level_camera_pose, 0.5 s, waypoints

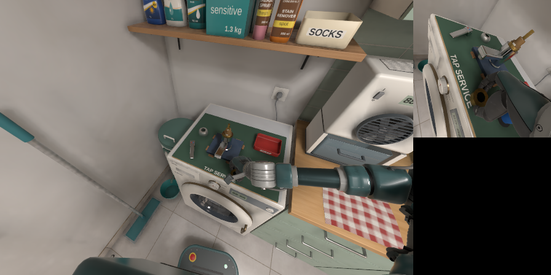R 132 582 295, 0 100 0, -23 0 97, 39, tips 15 20 124, 24 75 125, 6 75 125, -10 43 56, -22 42 51. Base. Head 12 48. Camera 603, 0 75 67, 100 0 0
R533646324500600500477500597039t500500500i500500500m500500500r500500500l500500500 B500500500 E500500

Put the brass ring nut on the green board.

R533646324500600500477500597044t500497500i500503500m500503500l501499501
